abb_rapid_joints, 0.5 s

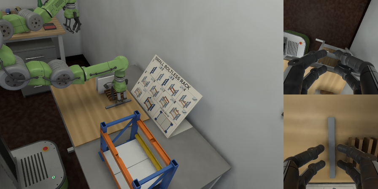R joints -5 17 41 33 144 111 57, 596 -154 61, 0 0 -100, -2 100 0, 23, tips 18 -19 146, 18 20 147, -18 20 146, -18 -20 146. L joints 27 11 64 43 106 164 -85, 521 418 249, 0 -1 -100, 96 28 0, 14, tips 18 15 147, 18 -15 147, -18 -15 147, -18 15 146. Torso joints 776. Base. Camera 178 -913 872, 46 60 -65, 85 -51 13
T_ROB_R: MoveAbsJ [-4.8,16.6,41.5,33.2,143.8,111.4,57.4], vmax, fine, tool0;
T_ROB_R: g_MoveTo 23.2;
T_ROB_R: Set_thumb [18.5,-19.5,146.0];
T_ROB_R: Set_index [18.4,19.7,146.6];
T_ROB_R: Set_middle [-18.4,20.2,146.2];
T_ROB_R: Set_ring [-18.4,-19.6,146.3];
T_ROB_L: MoveAbsJ [26.9,10.9,64.4,42.9,105.8,164.3,-84.9], vmax, fine, tool0;
T_ROB_L: g_MoveTo 14.2;
T_ROB_L: Set_thumb [18.4,15.0,146.8];
T_ROB_L: Set_index [18.4,-15.2,146.8];
T_ROB_L: Set_middle [-18.4,-14.6,146.8];
T_ROB_L: Set_ring [-18.4,14.9,146.4];
Set_torso [776.4];
Set_base [0.0,0.0,0.0];

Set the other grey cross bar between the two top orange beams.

T_ROB_R: MoveAbsJ [-4.8,17.0,37.3,33.7,146.6,106.2,60.0], vmax, fine, tool0;
T_ROB_R: g_MoveTo 23.0;
T_ROB_R: Set_thumb [18.5,-18.7,146.2];
T_ROB_R: Set_index [18.4,19.1,146.5];
T_ROB_R: Set_middle [-18.4,19.8,146.1];
T_ROB_R: Set_ring [-18.4,-19.1,146.2];
T_ROB_L: g_MoveTo 13.6;
T_ROB_L: Set_index [18.4,-15.1,146.9];
T_ROB_L: Set_middle [-18.4,-14.5,146.8];
T_ROB_L: Set_ring [-18.4,15.1,146.5];
Set_base [0.0,0.2,0.0];
